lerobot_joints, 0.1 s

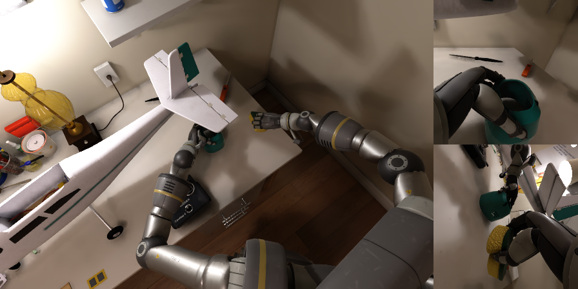R joints 113 -4 -128 54 -162 -25 -132, 715 206 102, 40 39 -83, -30 91 28, 30, tips 13 18 104, 18 60 105, 3 60 105, -10 57 103, -23 56 92. L joints 18 59 -1 99 -128 31 -110, 652 417 86, 49 -57 -66, -76 -65 0, 81, tips 12 14 101, 18 -91 104, 3 -93 104, -11 -87 102, -24 -85 87. Torso joints 175. Camera 235 238 974, 38 14 -91, 18 -98 -7
{"right_j1.pos": 112.8, "right_j2.pos": -4.4, "right_j3.pos": -128.0, "right_j4.pos": 53.9, "right_j5.pos": -162.3, "right_j6.pos": -25.3, "right_j7.pos": -131.6, "right_grip.pos": 37, "right_thumb_x.pos": 13.5, "right_thumb_y.pos": 17.6, "right_thumb_z.pos": 104.1, "right_index_x.pos": 17.9, "right_index_y.pos": 59.8, "right_index_z.pos": 104.7, "right_middle_x.pos": 3.0, "right_middle_y.pos": 59.7, "right_middle_z.pos": 104.9, "right_ring_x.pos": -10.3, "right_ring_y.pos": 56.5, "right_ring_z.pos": 102.8, "right_little_x.pos": -23.4, "right_little_y.pos": 56.2, "right_little_z.pos": 92.0, "left_j1.pos": 17.7, "left_j2.pos": 58.8, "left_j3.pos": -0.9, "left_j4.pos": 99.1, "left_j5.pos": -128.4, "left_j6.pos": 30.5, "left_j7.pos": -110.0, "left_grip.pos": 100, "left_thumb_x.pos": 12.3, "left_thumb_y.pos": 14.4, "left_thumb_z.pos": 101.3, "left_index_x.pos": 18.2, "left_index_y.pos": -90.6, "left_index_z.pos": 103.6, "left_middle_x.pos": 3.5, "left_middle_y.pos": -92.7, "left_middle_z.pos": 104.1, "left_ring_x.pos": -11.0, "left_ring_y.pos": -86.9, "left_ring_z.pos": 102.2, "left_little_x.pos": -23.7, "left_little_y.pos": -85.5, "left_little_z.pos": 87.2, "t1.pos": 175.0}

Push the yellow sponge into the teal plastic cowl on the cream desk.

{"right_j1.pos": 116.6, "right_j2.pos": -1.3, "right_j3.pos": -126.6, "right_j4.pos": 60.5, "right_j5.pos": -156.3, "right_j6.pos": -22.2, "right_j7.pos": -118.4, "right_grip.pos": 18, "right_thumb_x.pos": 13.6, "right_thumb_y.pos": 29.5, "right_thumb_z.pos": 101.4, "right_index_x.pos": 17.8, "right_index_y.pos": 54.1, "right_index_z.pos": 103.8, "right_middle_x.pos": 3.0, "right_middle_y.pos": 55.9, "right_middle_z.pos": 104.0, "right_ring_x.pos": -10.0, "right_ring_y.pos": 54.4, "right_ring_z.pos": 102.4, "right_little_x.pos": -23.3, "right_little_y.pos": 56.0, "right_little_z.pos": 91.9, "left_j1.pos": 14.1, "left_j2.pos": 57.7, "left_j3.pos": 0.6, "left_j4.pos": 105.7, "left_j5.pos": -131.6, "left_j6.pos": 32.0, "left_j7.pos": -108.1, "left_grip.pos": 98, "left_thumb_x.pos": 10.6, "left_thumb_y.pos": 7.8, "left_thumb_z.pos": 102.8, "left_index_x.pos": 16.2, "left_index_y.pos": -85.6, "left_index_z.pos": 104.6, "left_middle_x.pos": 3.5, "left_middle_y.pos": -84.7, "left_middle_z.pos": 105.1, "left_ring_x.pos": -9.7, "left_ring_y.pos": -84.2, "left_ring_z.pos": 102.5, "left_little_x.pos": -23.8, "left_little_y.pos": -85.5, "left_little_z.pos": 87.4, "t1.pos": 174.5}
